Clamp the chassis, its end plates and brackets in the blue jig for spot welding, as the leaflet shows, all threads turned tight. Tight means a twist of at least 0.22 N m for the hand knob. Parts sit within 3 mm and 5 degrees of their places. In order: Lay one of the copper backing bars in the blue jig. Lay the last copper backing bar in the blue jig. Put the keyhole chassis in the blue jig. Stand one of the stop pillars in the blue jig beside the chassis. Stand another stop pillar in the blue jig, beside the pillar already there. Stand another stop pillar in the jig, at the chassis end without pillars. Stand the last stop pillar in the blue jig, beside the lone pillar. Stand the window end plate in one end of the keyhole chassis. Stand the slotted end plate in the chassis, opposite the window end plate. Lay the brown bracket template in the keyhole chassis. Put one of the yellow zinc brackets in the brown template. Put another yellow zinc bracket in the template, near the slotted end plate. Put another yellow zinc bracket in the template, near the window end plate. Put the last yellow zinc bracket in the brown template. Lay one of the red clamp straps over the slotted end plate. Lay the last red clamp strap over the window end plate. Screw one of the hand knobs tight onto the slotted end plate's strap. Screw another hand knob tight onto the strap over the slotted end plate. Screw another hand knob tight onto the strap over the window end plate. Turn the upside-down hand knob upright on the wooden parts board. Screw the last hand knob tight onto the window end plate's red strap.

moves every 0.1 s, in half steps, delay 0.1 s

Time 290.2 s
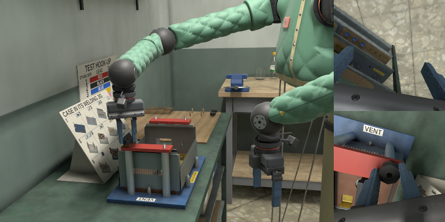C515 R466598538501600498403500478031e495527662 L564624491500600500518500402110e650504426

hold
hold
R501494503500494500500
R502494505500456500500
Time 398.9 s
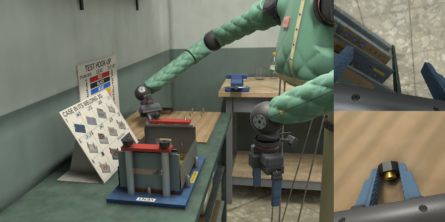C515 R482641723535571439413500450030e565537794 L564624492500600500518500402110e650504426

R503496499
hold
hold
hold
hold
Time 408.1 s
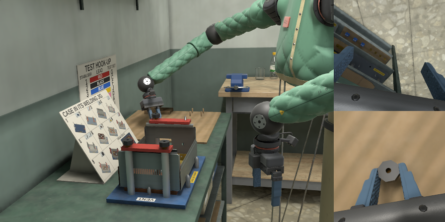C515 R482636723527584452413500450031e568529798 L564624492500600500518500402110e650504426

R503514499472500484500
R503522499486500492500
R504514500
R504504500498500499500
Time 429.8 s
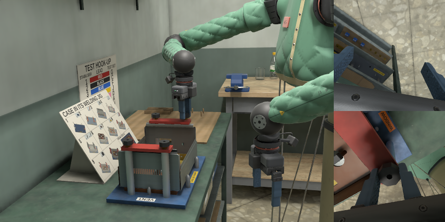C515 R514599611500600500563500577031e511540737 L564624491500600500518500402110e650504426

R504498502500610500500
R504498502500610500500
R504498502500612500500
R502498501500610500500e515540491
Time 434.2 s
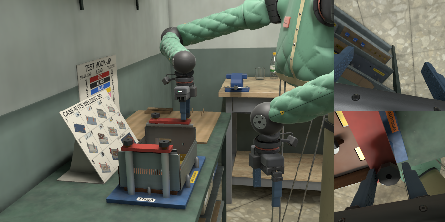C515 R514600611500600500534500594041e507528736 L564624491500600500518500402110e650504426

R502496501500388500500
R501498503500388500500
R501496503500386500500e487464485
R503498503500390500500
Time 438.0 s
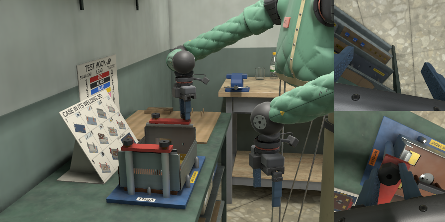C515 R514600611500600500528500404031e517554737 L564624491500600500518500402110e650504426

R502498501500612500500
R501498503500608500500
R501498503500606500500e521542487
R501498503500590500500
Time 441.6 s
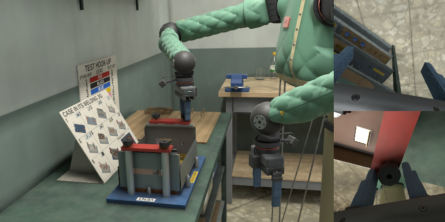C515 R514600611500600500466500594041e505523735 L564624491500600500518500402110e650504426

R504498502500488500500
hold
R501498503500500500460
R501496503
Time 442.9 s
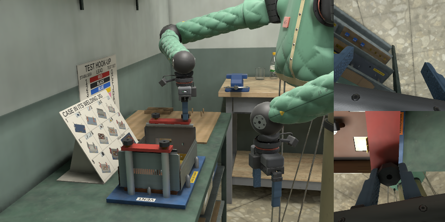C515 R514600611500600500513500599031e506526736 L564624491500600500518500402110e650504426

R504496502500614500500
R502496501500616500500e508532497
R503496503500616500500
R503496503500614500500
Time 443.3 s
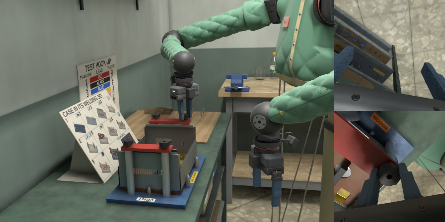C515 R514600611501600500581499558031e508534737 L564624491500600500518500402110e650504426

R503496503500616500500
R501496503500616500500
R502496501500612500500e511536494
R502496501500616500500
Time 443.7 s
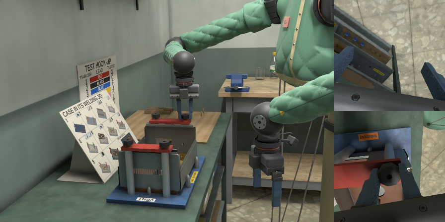C515 R514600611500600500598499479031e512542738 L564624491500600500518500402110e650504426

R502496501500614500500
R503496503502616501500
R503496503502614501500e513538490
R503496503500616500500
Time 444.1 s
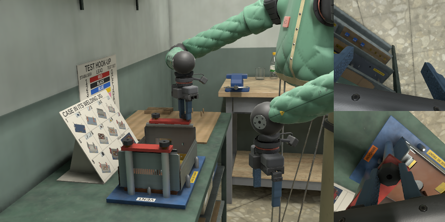C515 R514600611500600500550500413031e516550738 L564624491500600500518500402110e650504426

R503496503500614500500
R503496503500612500500
R502496501500612500500e517542486
R502496501500592500500
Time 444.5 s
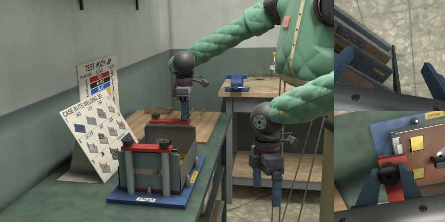C515 R514600611500600500471500404031e520559737 L564624491500600500518500402110e650504426

R502496501500566500500
R503496503500542500500
R503496503500524500500
R503496503500512500500
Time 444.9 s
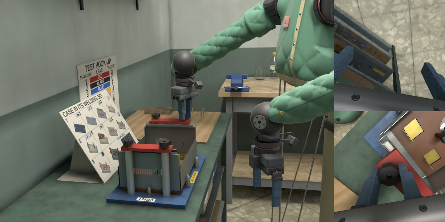C515 R514600611500600500434500425031e523565736 L564624491500600500518500402110e650504426

hold
hold
R503496503500502500513
hold
hold
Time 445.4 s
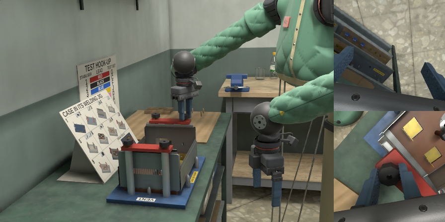C515 R514600611500600500432500427031e523566736 L564624491500600500518500402110e650504426

hold
hold
hold
hold
R502482501
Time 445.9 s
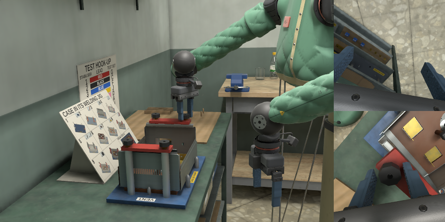C515 R514600611500600500431500428044e523566736 L564624491500600500518500402110e650504426

R502464501e482480490
R504440502e464446493
R508422501e454428491
R528412497e449416487
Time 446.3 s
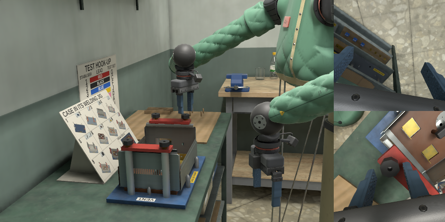C515 R514591611499600500431500428044e520561735 L564624491500600500518500402110e650504426

R553418493e456430476
R566432489e458434471
R566452489e466452468
R554466491e478474471
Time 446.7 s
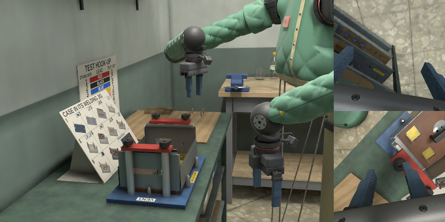C515 R525576609499600500431499428044e511545732 L564624491500600500518500402110e650504426

R537478494
R520488500
hold
hold
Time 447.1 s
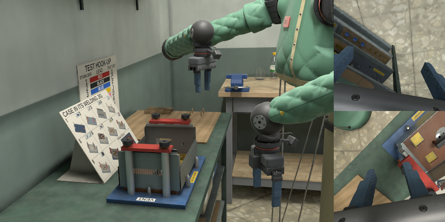C515 R531573607499600500431500428044e508542728 L564624491500600500518500402110e650504426

hold
hold
hold
hold
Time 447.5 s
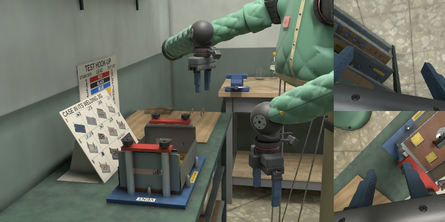C515 R531573607500600500431500428044e508542728 L564624491500600500518500402110e650504426

hold
hold
hold
hold
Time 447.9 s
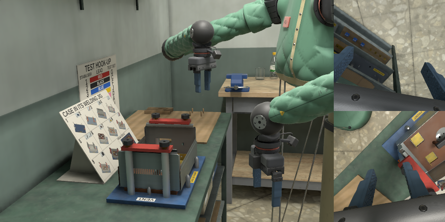C515 R531573607500600500431500428044e508542728 L564624491500600500518500402110e650504426

done
